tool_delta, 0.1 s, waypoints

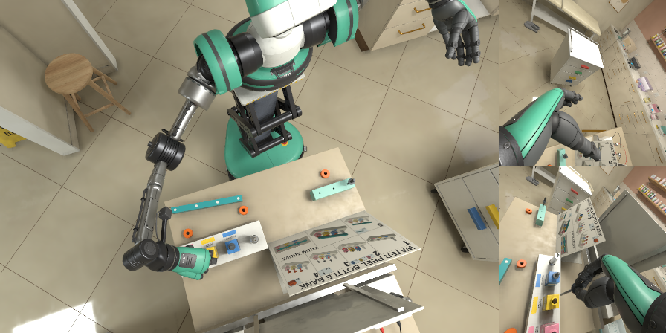R -136 827 -35, 2 100 -1, 98 -2 -20, 3, tips 16 37 124, 24 54 125, 6 56 125, -10 43 57, -22 42 52. L 521 566 440, 4 34 -94, -88 -44 -19, 96, tips 15 12 123, 21 -106 124, 4 -106 125, -13 -107 122, -28 -104 102. Base. Camera 1110, 0 96 27, 100 0 0

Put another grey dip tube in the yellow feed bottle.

R493491502501499500497t500507498i499498499m500495498r499501499l500500500 L500500500500500500500 B500500500
